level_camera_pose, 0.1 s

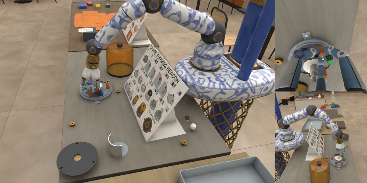R -227 670 885, -17 99 -1, -89 -15 43, 11, tips 0 -13 146, 13 7 146, -11 6 146. Base. Camera 722, 2 60 80, 100 -4 0
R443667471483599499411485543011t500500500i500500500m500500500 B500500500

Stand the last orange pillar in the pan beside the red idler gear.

R443668471483599499411485543000t501504498i489494494m506500498
